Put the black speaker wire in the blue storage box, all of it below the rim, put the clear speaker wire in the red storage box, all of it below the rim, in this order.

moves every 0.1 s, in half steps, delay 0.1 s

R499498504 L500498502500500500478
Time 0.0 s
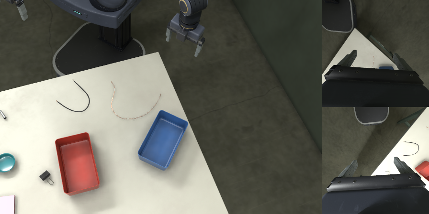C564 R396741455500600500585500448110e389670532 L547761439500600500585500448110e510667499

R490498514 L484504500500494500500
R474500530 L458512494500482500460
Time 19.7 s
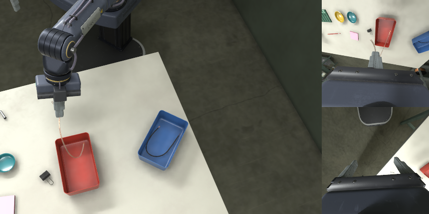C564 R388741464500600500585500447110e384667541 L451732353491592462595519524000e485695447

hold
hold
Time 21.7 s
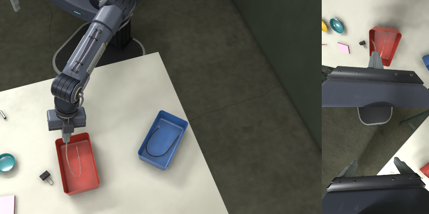C564 R388741464500600500585500448110e384667541 L450777349488594469595520525000e489708438

L503578488504500501500
L501572490504500501500
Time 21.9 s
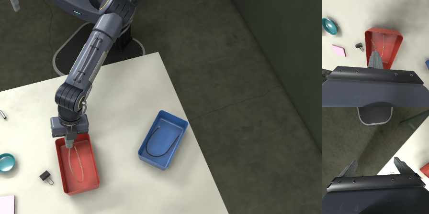C564 R388741464500600500585500447110e384667541 L451786348487595471595520525000e488713436

L500570492
L494558492501500502500
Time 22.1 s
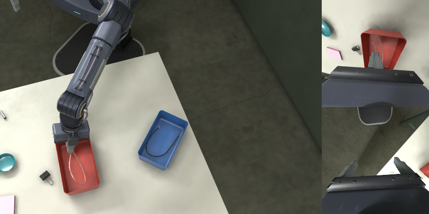C564 R388741464500600500585500448110e384667541 L451794346487595473595520525000e487719434

L488548491501500502513
L478534490
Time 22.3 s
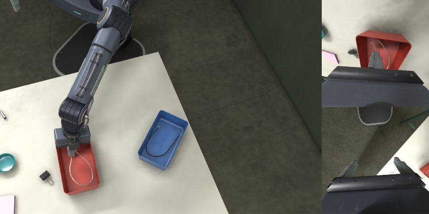C564 R388741464500600500585500448110e384667541 L450800345486595473594521525000e486724432

L473522491500502500500
L481506495
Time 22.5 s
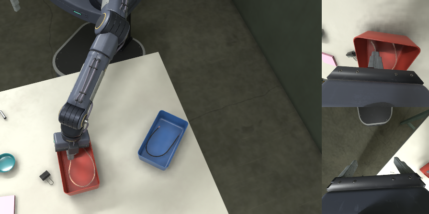C564 R389741464500600500585500448110e384667541 L448804344486596474594521526000e483729431

L494500500500500500500
hold
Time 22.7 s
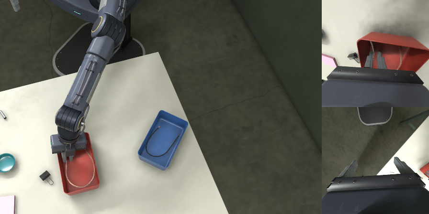C564 R388741464500600500585500448110e384667541 L446806343486596474595521525013e481732430

hold
hold
hold
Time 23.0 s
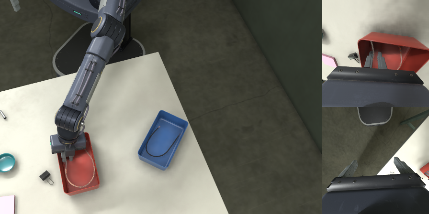C564 R388741464500600500585500448110e384667541 L446806343486596474594521525013e481732430

hold
hold
L498496501
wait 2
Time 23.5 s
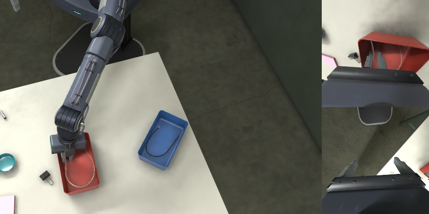C564 R388741464500600500585500447110e384667541 L446805343486596474594521525013e480732430

hold
L500472506
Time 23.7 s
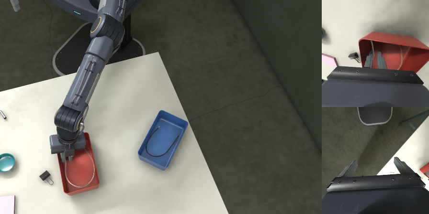C564 R388741464500600500585500448110e384667541 L446805343486596474594521525013e480732430

L502442509
L503410511e512454509
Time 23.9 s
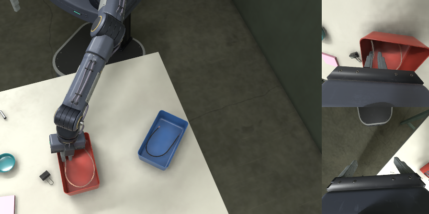C564 R388741464500600500585500448110e384667541 L446802343486596474594521525013e481731431

L506394516502500499531
L510384527505498497500
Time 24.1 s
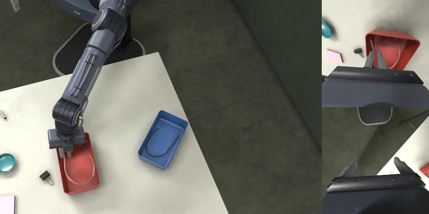C564 R388741464500600500585500447110e384667541 L447790344486596474595521525013e483723432

L508390543508498494540
L508392558511498490540
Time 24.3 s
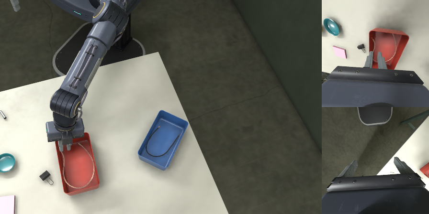C564 R388741464500600500585500447110e384667541 L448781347487596476595519526018e483719433

L508400564514498487540
L508422556511496488540
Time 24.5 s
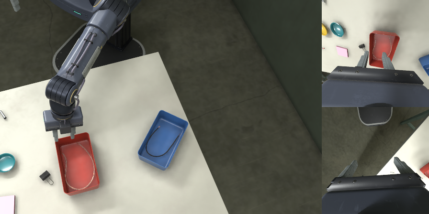C564 R388741464500600500585500448110e384667541 L449768355492598481595513528053e484708438

L506444541508498492540
L504468524505498495540
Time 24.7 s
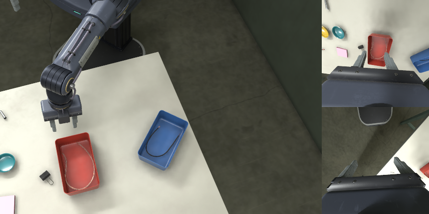C564 R388741464500600500585500448110e384667541 L449762359495599483595509529053e484704440

L501486511502500499540
L501498504500500498540
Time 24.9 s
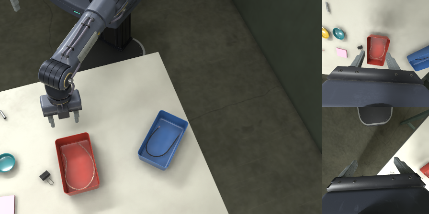C564 R388741464500600500585500448110e384667541 L449760360496599484595508530070e484703441

L499498504500500500533
L499498504
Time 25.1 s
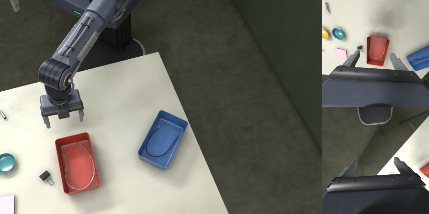C564 R388741464500600500585500448110e384667541 L449761360496599485595508530101e483703441

hold
hold
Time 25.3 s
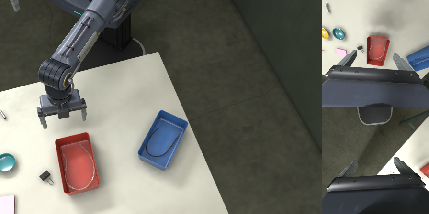C564 R388741464500600500585500448110e384667541 L449761360496599485595508530110e483703441

hold
hold
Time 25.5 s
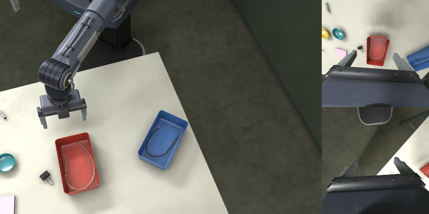C564 R388741464500600500585500448110e384667541 L449761360496599485595508530110e484703441

hold
hold
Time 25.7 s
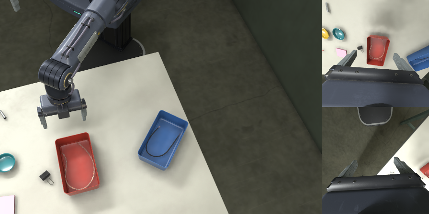C564 R388741464500600500585500447110e384667541 L449761360496599485595508530110e484703441

hold
hold
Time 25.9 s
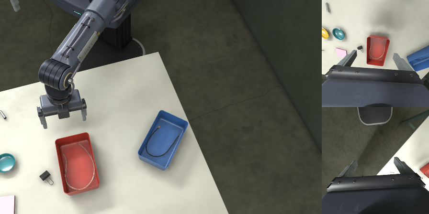C564 R388741464500600500585500447110e384667541 L449761360496599485595508530110e484703441

done
